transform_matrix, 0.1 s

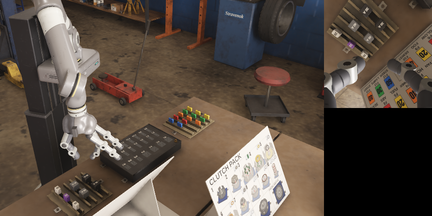R 382 -487 224, 4 0 -100, 97 23 4, 36, tips 0 -33 176, 30 125 157, 0 25 178, -30 125 157. Base. Camera 878 -1318 983, -21 83 -52, 97 26 2
matrix: -0.227 0.973 0.044 0.382 0.974 0.227 0.000 -0.487 -0.010 0.043 -0.999 0.224; gripper: 0.036; thumb: 0.000 -0.033 0.176; index: 0.030 0.125 0.157; middle: 0.000 0.025 0.178; ring: -0.030 0.125 0.157
base: 0.000 0.000 0.000

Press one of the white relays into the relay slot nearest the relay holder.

matrix: -0.088 0.995 0.048 0.374 0.996 0.088 -0.006 -0.512 -0.010 0.047 -0.999 0.198; gripper: 0.023; thumb: 0.000 -0.029 0.175; index: 0.030 0.123 0.158; middle: 0.000 0.019 0.176; ring: -0.030 0.123 0.158
